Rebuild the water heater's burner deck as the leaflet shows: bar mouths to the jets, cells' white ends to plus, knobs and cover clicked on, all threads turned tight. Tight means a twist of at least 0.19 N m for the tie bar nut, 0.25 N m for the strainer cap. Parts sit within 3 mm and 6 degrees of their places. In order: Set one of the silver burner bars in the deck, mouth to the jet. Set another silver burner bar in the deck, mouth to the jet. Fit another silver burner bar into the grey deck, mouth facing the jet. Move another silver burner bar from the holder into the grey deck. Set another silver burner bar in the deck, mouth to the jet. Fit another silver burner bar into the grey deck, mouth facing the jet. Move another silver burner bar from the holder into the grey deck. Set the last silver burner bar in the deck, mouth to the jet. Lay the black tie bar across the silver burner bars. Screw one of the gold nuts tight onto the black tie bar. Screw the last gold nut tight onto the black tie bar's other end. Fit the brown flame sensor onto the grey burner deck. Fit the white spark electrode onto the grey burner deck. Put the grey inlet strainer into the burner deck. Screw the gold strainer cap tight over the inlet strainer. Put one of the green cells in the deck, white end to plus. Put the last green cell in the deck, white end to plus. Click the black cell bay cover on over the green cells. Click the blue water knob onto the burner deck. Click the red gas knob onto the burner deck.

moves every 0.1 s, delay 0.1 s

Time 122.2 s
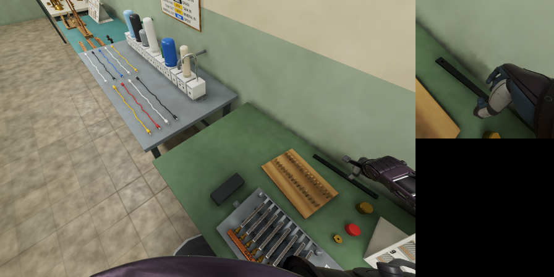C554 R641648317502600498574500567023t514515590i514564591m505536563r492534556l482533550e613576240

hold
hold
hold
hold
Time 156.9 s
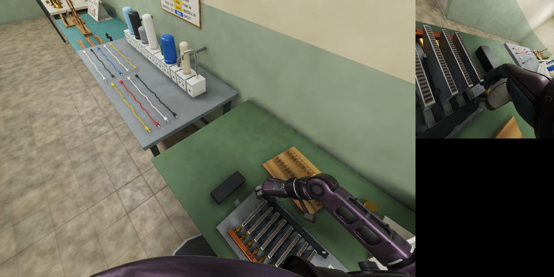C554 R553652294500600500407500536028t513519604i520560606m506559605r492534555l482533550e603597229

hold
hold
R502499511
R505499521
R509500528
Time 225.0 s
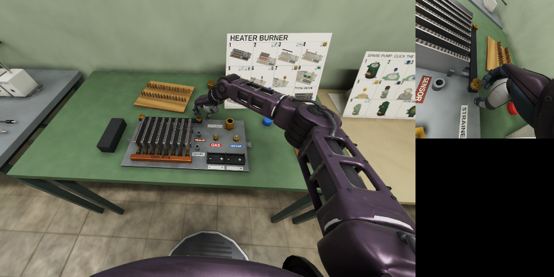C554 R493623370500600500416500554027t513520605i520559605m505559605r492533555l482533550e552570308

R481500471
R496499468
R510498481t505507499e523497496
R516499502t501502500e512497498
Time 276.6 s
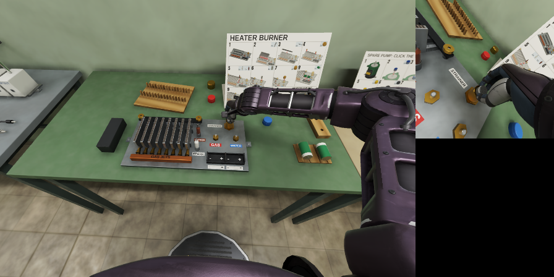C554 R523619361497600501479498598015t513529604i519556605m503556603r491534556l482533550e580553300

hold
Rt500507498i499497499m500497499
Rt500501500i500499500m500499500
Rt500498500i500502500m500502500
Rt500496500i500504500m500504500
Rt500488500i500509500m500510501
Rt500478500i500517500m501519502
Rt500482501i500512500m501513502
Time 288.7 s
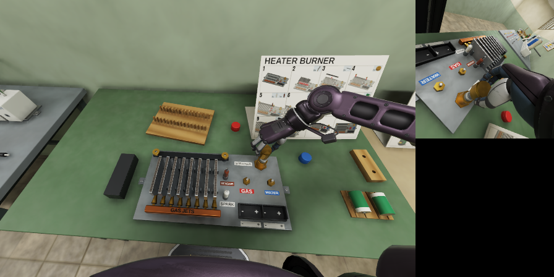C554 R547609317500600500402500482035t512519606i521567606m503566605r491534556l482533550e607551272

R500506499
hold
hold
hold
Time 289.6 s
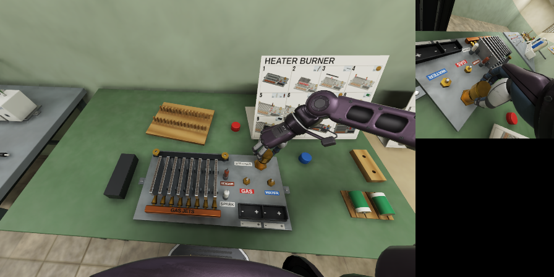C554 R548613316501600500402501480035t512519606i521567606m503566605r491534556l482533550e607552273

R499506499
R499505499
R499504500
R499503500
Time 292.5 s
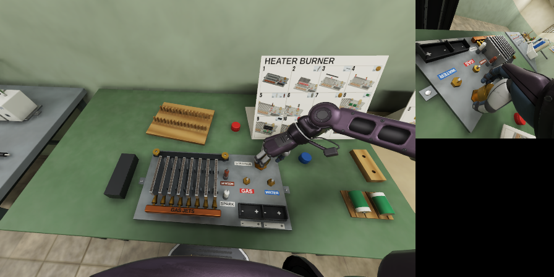C554 R550618315500600500402500480047t512511604i520567605m507573606r491534556l482533550e608555272

R492500533e484498526
R485500519501500500500m499492498
R478500500i498494500m499498500
R484500483i499498500m500502500
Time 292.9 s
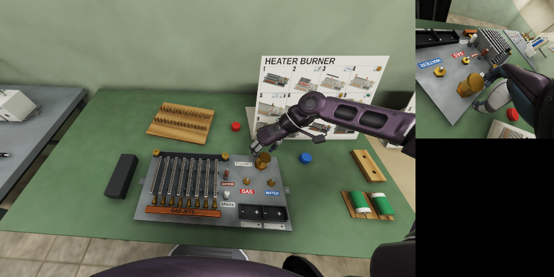C554 R544618321500600500402500480043t512511604i520567605m505564604r491534556l482533550e603554278

R497499475m500503501
R504499471t501501500
R505500470t506504501
R514499479t508507501
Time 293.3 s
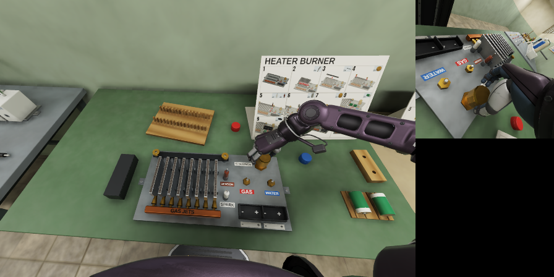C554 R545618312500600501402500480049t509505604i519567605m505567605r491534556l482533550e607554271

R521499494t506509500i501500500
R514500513t501503500
R501500526t499500500e491498517
R494500534e484498528
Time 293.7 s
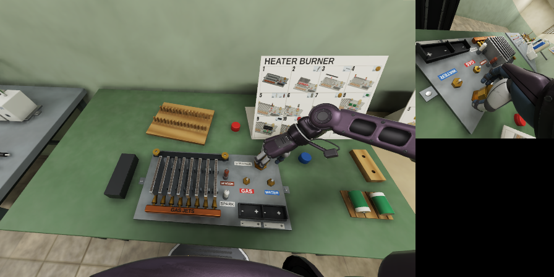C554 R549618315500600500402500480045t514513605i520567605m506573606r491534556l482533550e608555271

R493500533m499494499
R485500518t499499500i498496500m499494499
R478500500i498493500m500498500
R484500483i499498500
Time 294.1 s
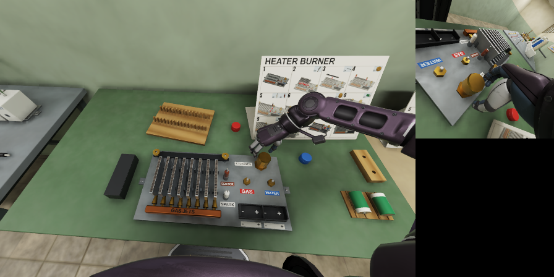C554 R544619321500600500402500480043t513512605i520567606m505566605r491534556l482533550e603554278

R497499475m500501500
R504499470
R505500470t506503500
R513499480t508507500
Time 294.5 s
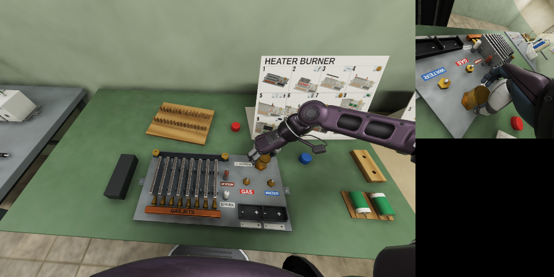C554 R545619312500600501402500480049t510506604i520567605m505567605r491534556l482533550e607554271

R521499495t505508500
R514500513t501502500e499499502
R501501525t499500500e491497517
R494500533
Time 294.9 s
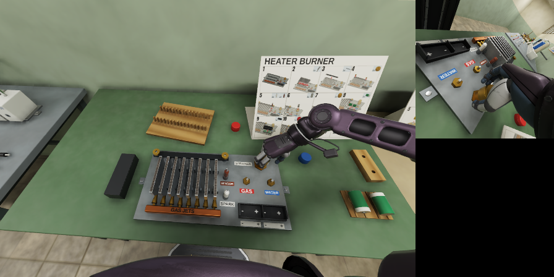C554 R549618315500600500402500480045t514512604i520567605m506573606r491534556l482533550e607554272

R493500533m499494500
R485500519m499494499
R478500500i499493500m500498500
R484499483i500498500
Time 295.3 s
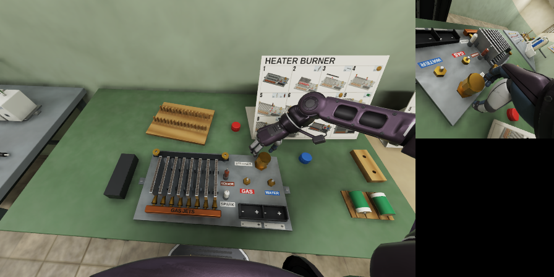C554 R544618321500600500402500480043t513512604i520567606m505566605r491534556l482533550e603554278

R497499475m500501500
R504500470i500501500m500501500
R505500470
R513499479t507507501e511496481
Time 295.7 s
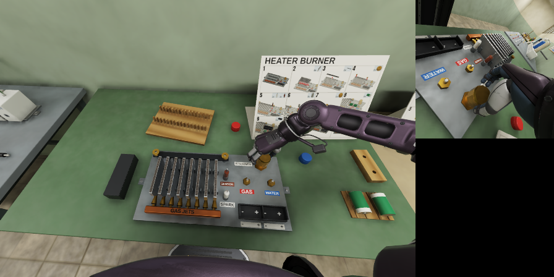C554 R545618312500600501402500480049t510506604i520567606m505567605r491534556l482533550e607554271

R522499492t505508500e509497483
R520500500t501502500
Rt499500500
hold
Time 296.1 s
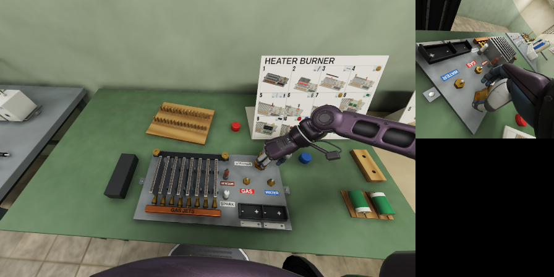C554 R551618310500600501402500480043t514512604i520567606m505569605r491534556l482533550e610553267

Rt499499500
Rm500498500
hold
hold
R499500501m500497500
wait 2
R499500502
R495500512
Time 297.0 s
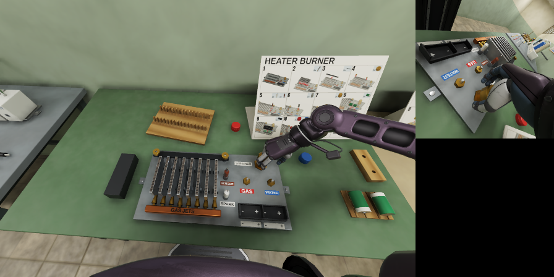C554 R551618311500600500402500480044t513511604i520567606m506568606r491534556l482533550e610554268

R492500524m499497499
R492500534m498496499
R493501535m497492499
R486501520m498492499
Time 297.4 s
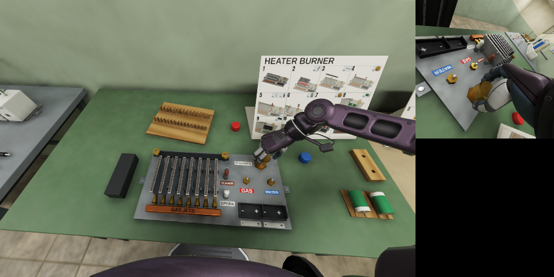C554 R549618319500600500402500479047t513511604i521573606m505569605r491534556l482533550e605554276

R478500501i499493500m500498500
R483499484m501502500e501496499
R496499476i500499500
R504499472
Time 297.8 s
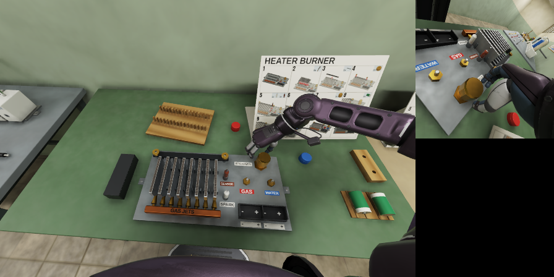C554 R543619319500600501402501480043t510510604i520567606m505566605r491534556l482533550e604553276

R505500470
R513499479t506506501
R521499493t505508500
R516500511t501503500
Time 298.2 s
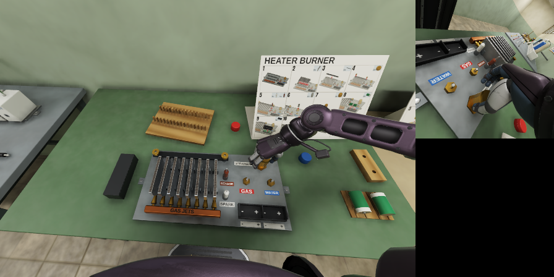C554 R547618311500600501402500480044t513511605i520567606m505567605r491534556l482533550e609554269

R502501524t499500500
R494500533t499499500e485500526
R493500534m498493500e484498526
R486500521m499493500
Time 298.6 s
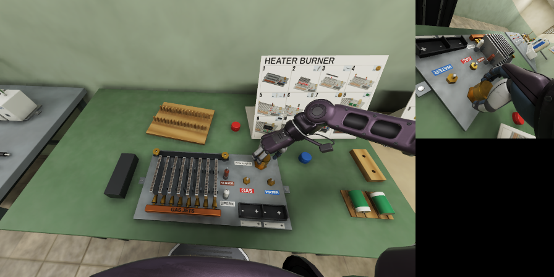C554 R549619319500600500402500479047t513512605i521573606m506570605r491534556l482533550e605554276

R478501502i499493500m500498500
R483500484
R496499475i500499500m500501500
R504499472i500501500m500501500
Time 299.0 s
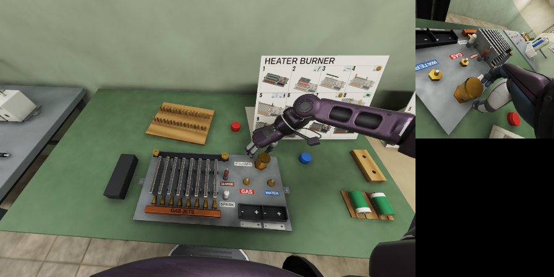C554 R543619319500600501402501480043t510511604i520567606m505566605r491534556l482533550e605554276

R504499470i500501500
R512499479t507506501
R521499493t505508500
R516500511t502503500e501497499
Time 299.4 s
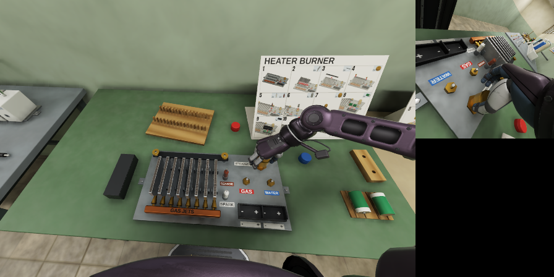C554 R547619311500600501402500480044t513511605i520567606m505567605r491534556l482533550e609554269

R502500524t499500500e491498516
R494500533
R493500535m498493499
R486500521i499496500m499493499
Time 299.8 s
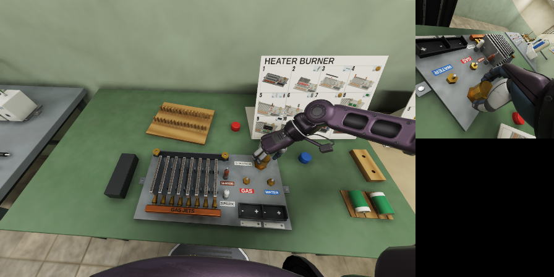C554 R549619319500600500402500480047t513512605i521573606m506570606r491534556l482533550e605554276

R478500501i498493500m500498500
R483500484
R496499476i500499500m500501500
R504500472m500501500e513496481
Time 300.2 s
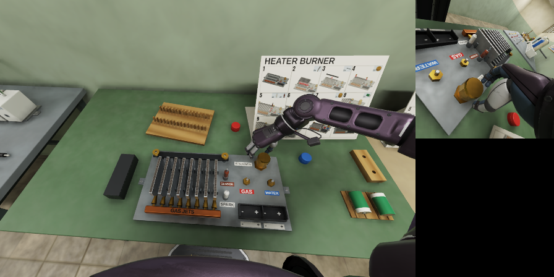C554 R543619319500600501402501480044t510511605i519567606m505566605r491534556l482533550e605554276

R504500470t505502500
R512499479t507506500i500501500
R521499493t506508500
R516500511t501503500
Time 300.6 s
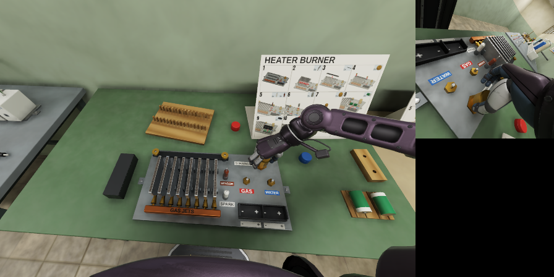C554 R547618311500600501402500480044t513511604i520567606m505567605r491534556l482533550e609553269

R502500524t499500500
R494500533
R493500534m498493499
R486500520i499495500m499493499e488499518
